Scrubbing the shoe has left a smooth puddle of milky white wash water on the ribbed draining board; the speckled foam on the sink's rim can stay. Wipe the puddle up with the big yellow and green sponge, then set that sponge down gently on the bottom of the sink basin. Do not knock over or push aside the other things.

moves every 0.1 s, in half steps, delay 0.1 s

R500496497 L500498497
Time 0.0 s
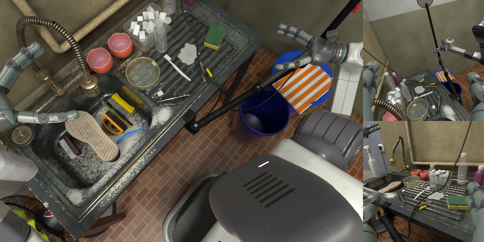C572 R581657366402511519519505598126t500425646i512574647m488574647e620693273 L436610307585507553549531418126t500575645i512426647m488426647e427665211

R497498500499504498500t500506500i500494500m500494500
R492502503496508498500t500512500i500489500m500489500
R484506509492514496500t500511500i500489500m500489500
R478510513490522492500t500509499i500490499m500490499
R473512517488528489500t500507500i500489500m500489500
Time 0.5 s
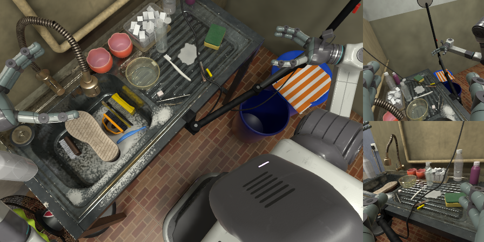C572 R578659368405516528530509595105t500438646i512560647m488560647e618693270 L436610307585507553549531418126t500575645i512426647m488426647e427665211

R467514518485532489500t500506500i500496500m500496500
R465514520484532487500t500506500i500495500m500495500
R468514520484532487500t500498500
R468514520483532490500t500510501i500487500m500487500
R466516521483532490500t500501500i500499500m500499500
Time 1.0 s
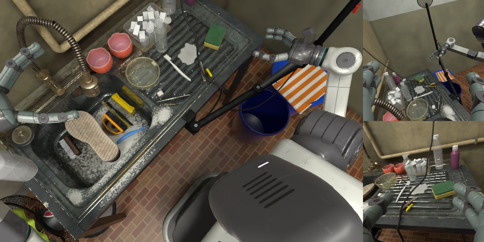C572 R569664375420532550557518580089t500445646i512550647m488550647e618692264 L436610307585507553549531418126t500575645i512426647m488426647e427665211

R464516522484532487500t500507500i500496500m500496500e503502508
R466516521484534487500t500499499i500505500m500505500
R466516521484534487500t500499499 L500496497
R466514521484532487500
R464514522484532487500e493512556
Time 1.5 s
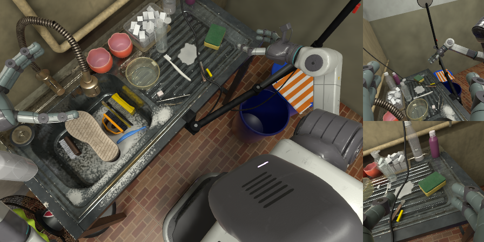C572 R559670382443550565581520556087t500447645i512552647m488552647e619693269 L436610307585507553549531418126t500575645i512426647m488426647e427665211

R464514522485532489500e483516566
R464514522482532488500e478516576
R467516523482532488500e473514584
R466514524484532487500e485502594
R466516524484532487500e505486609
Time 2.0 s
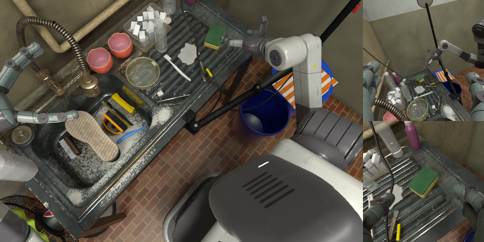C572 R550676389469565570595517526088t500447645i512552647m488552647e614696289 L436610307585507553549530418126t500575645i512426647m488426647e427665211

R466514524484532487500e515470623
R466516524482532488500e509460628
R466516524482534488500e497452629
R466514524483532490500e484448621
R466514524483532490500e474444616
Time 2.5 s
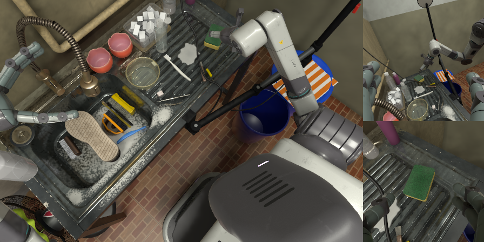C572 R541681396498577563600507494088t500447645i512552647m488552647e614685321 L436610307585507553549531418126t500575645i512426647m488426647e427665210

R466516524484532487500e460446603
R468514525485530489500e450452589
R469512522486526490500e453450576
R474510516488520494500e469444568
R485504510492514496500e485444552
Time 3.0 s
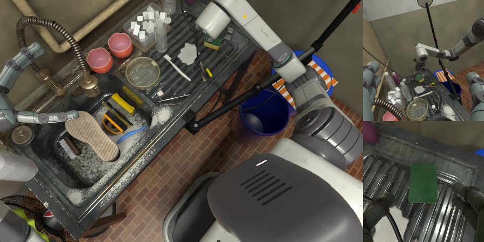C572 R533686402522584550595495468088t500447645i512552647m488552647e605670344 L436610307585507553549531418126t500575645i512426647m488426647e427665211

R493500505494508499500e493460532
R498496501497504500500e495482513
hold
hold
hold
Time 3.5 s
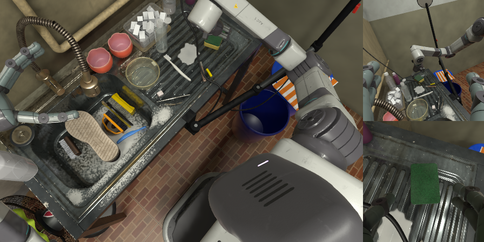C572 R533686403525585547593492464088t500447645i512552647m488552647e604665348 L436610307585507553549531418126t500575645i512426647m488426647e427665210

hold
hold
R501494494
R501492494
hold
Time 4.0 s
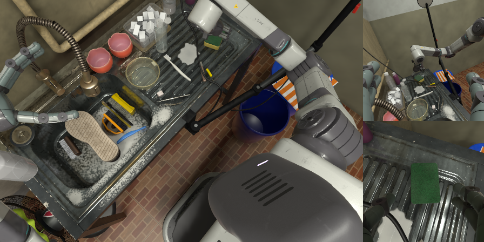C572 R533686403525585547593493464088t500447645i512552647m488552647e605665348 L436610307585507553549531418126t500575645i512426647m488426647e427665210

hold
hold
R505510507t500504500i500496500m500496500e507488507
R511524516t500508500e520476511
R521540527t500503500i500499500m500499500e528468509
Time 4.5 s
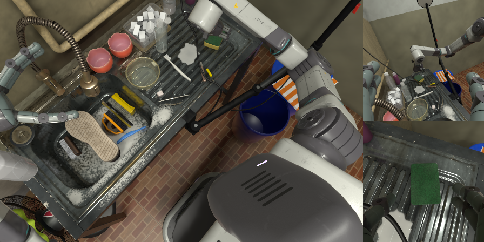C572 R534689405525584547593492464082t500451645i512550647m488550647e607662349 L436610307585507553549530418126t500575645i512426647m488426647e427665211

R523548533501500502500t500501500i500498500m500498500e527466508
R521546530t500509500i500492500m500492500e520468508
R515538521t500501500i500496500m500496500e510476508
R509530513t500505500i500493500m500493500e503482508
R506524508t500507500i500489500m500489500e500486507
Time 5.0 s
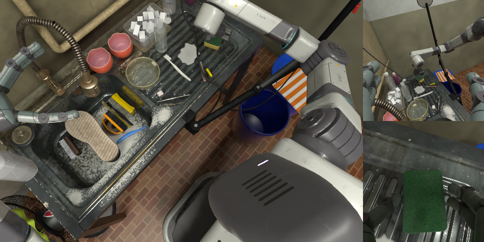C572 R538701412525584548593493464069t500457645i512542647m488542647e613654351 L436610307585507553549531418126t500575645i512426647m488426647e427665210

R502512503i500490500m500490500e497492507
Rt500504500i500495500m500495500e495500503
hold
Rt500515497i500489498m500489498
Rt500526494i500480496m500480496
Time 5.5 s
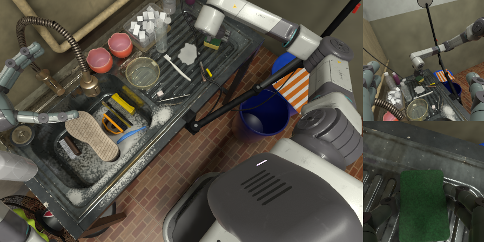C572 R538702412525584548593493464050t500466645i512533646m488534646e613652352 L436610307585507553549531418126t500575645i512426647m488426647e427665211

Rt500528492i500478495m500478495
Rt500519495i500484497m500483497
Rt500509498i500491498m500489498
Rt500504500i500494500m500493499
R500496497t500502501i500497501m500495500
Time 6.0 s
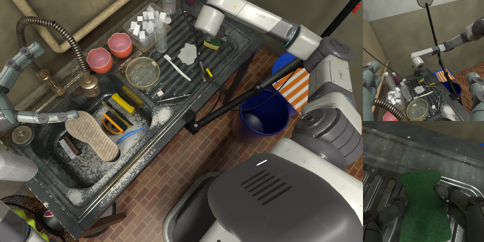C572 R538702412525584548593493464031t500476644i512524645m488525645e613652352 L436610307585507553549531418126t500575645i512426647m488426647e427665211

R500494497t500502500i500497500m500496500
R500488497t500502500i500497500m500496500
R502482499t500502500i500497500m500496500
R502478499i500498500m500496500
R500484497t500503499m500496499
